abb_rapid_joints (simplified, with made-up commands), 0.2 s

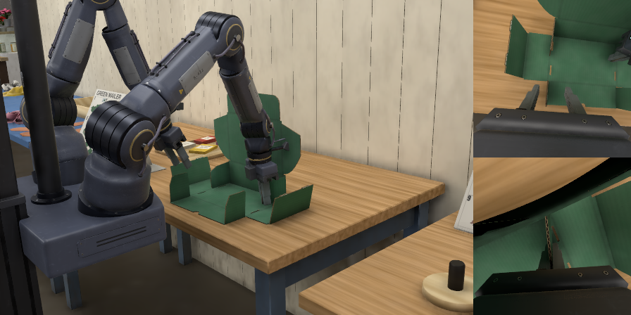R joints -17 62 -12 88 -23 30 46, 536 -105 16, 11 -2 -99, -27 -96 -1, 3. L joints -57 43 -44 134 -20 -6 46, 396 109 116, 43 -3 -90, 5 -100 5, 51. Torso joints 539. Base. Camera -398 -1141 531, 60 75 -27, 77 -63 -4
T_ROB_R: MoveAbsJ [-17.3,61.7,-12.2,88.1,-23.2,30.5,46.1], v10, fine, tool0;
T_ROB_R: g_MoveTo 2.6;
T_ROB_L: MoveAbsJ [-57.4,43.3,-44.2,134.2,-20.2,-5.8,45.6], v10, fine, tool0;
T_ROB_L: g_MoveTo 51.1;
Set_torso [538.9];
Set_base [0.0,0.0,0.0];

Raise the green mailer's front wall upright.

T_ROB_R: MoveAbsJ [-17.3,62.7,-12.5,88.1,-23.3,29.4,46.5], v20, fine, tool0;
T_ROB_R: g_MoveTo 3.7;
T_ROB_L: MoveAbsJ [-59.1,47.0,-47.0,139.9,-18.4,-16.7,45.7], v150, fine, tool0;
T_ROB_L: g_MoveTo 46.1;
